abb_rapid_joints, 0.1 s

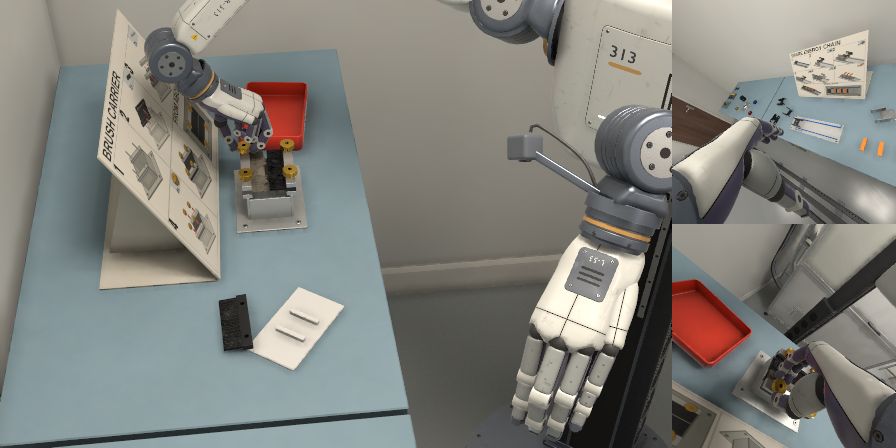R joints 35 103 -82 77 -54 85 11, 154 -649 959, 0 1 -100, -63 78 0, 17, tips 15 30 124, 23 62 125, 6 61 125, -10 42 56, -22 42 51. L joints 95 22 -66 87 59 -97 56, 630 67 1284, 0 0 -100, -100 0 0, 96, tips 15 12 123, 21 -106 124, 4 -106 125, -13 -107 122, -28 -104 102. Torso joints 808. Camera 1237 217 1998, -63 -40 -66, -52 85 -1
T_ROB_R: MoveAbsJ [34.6,103.0,-82.1,76.5,-53.6,85.5,11.2], vmax, fine, tool0;
T_ROB_R: g_MoveTo 17.0;
T_ROB_R: Set_thumb [15.3,29.7,124.4];
T_ROB_R: Set_index [23.3,62.0,124.9];
T_ROB_R: Set_middle [5.5,61.5,125.2];
T_ROB_R: Set_ring [-10.3,42.3,56.0];
T_ROB_R: Set_little [-22.0,42.0,50.6];
T_ROB_L: MoveAbsJ [94.5,22.5,-66.4,86.9,59.5,-97.2,56.2], vmax, fine, tool0;
T_ROB_L: g_MoveTo 96.0;
T_ROB_L: Set_thumb [15.1,12.0,123.1];
T_ROB_L: Set_index [21.1,-105.7,124.2];
T_ROB_L: Set_middle [4.0,-106.2,125.3];
T_ROB_L: Set_ring [-12.5,-106.9,121.5];
T_ROB_L: Set_little [-28.1,-104.4,102.2];
Set_torso [807.5];

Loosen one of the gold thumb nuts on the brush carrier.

T_ROB_R: MoveAbsJ [32.8,103.9,-77.5,86.4,-71.6,85.4,-0.7], vmax, fine, tool0;
T_ROB_R: g_MoveTo 2.5;
T_ROB_R: Set_thumb [14.7,43.9,120.3];
T_ROB_R: Set_index [22.6,56.2,123.6];
T_ROB_R: Set_middle [5.6,55.8,123.1];
T_ROB_R: Set_ring [-10.6,42.5,55.8];
T_ROB_R: Set_little [-21.5,41.6,50.9];
T_ROB_L: MoveAbsJ [94.5,22.6,-66.3,87.0,59.5,-97.1,56.3], vmax, fine, tool0;
